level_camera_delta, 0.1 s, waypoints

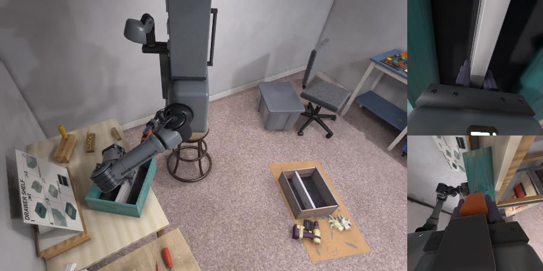R -321 1253 1172, -39 1 -92, 0 100 2, 46. L -369 1274 817, 0 100 0, -99 0 14, 24. Base. Camera 2222, 4 72 69, 100 -5 0

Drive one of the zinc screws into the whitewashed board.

R497496484498500500490 L501500504500501500476 B500500499
